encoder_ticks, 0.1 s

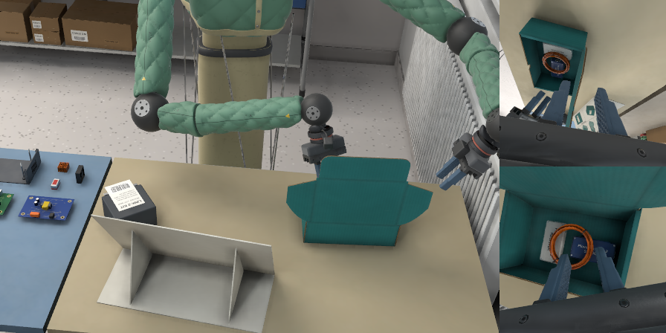R joints 45 9 -65 98 27 -87 53, 734 212 997, 41 22 -89, 31 -95 -9, 34. L joints 57 53 -51 75 98 -92 -80, 864 469 1107, -8 -50 -87, 99 -10 -3, 34. Torso joints 886. Base. Camera 2065 -174 2147, -77 9 -63, 9 100 4
2558,2145,1311,3162,2351,1061,2647,34,2696,2650,1465,2900,3163,1006,1143,34,886,0,0,2048

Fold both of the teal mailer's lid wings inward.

2553,2209,1319,3216,2399,1125,2552,34,2696,2650,1466,2899,3163,1006,1142,34,886,0,0,2048
